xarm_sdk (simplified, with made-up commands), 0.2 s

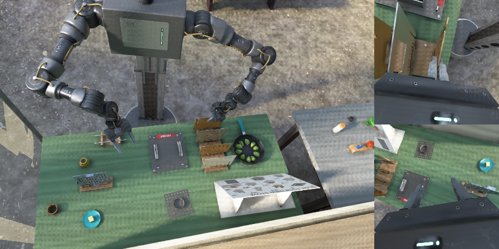R 574 -55 318, 43 38 -82, 66 -75 0, 70. L 293 385 125, 8 -42 -90, -98 -19 0, 2. Base. Camera 1062 110 1460, -48 9 -87, -1 99 11
right.set_servo_cartesian([573.7, -54.6, 317.8, -180.0, -35.2, 41.4])
right.set_gripper_position(541)
left.set_servo_cartesian([292.9, 384.7, 125.4, 180.0, -25.2, -79.1])
left.set_gripper_position(17)
base.move(0.0, 0.0, 0.0)

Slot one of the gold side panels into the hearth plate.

right.set_servo_cartesian([573.5, -54.9, 317.8, -180.0, -35.3, 41.4])
left.set_servo_cartesian([292.1, 383.1, 144.1, 179.8, -25.4, -78.8])
left.set_gripper_position(0)
base.move(0.2, 0.0, 0.0)
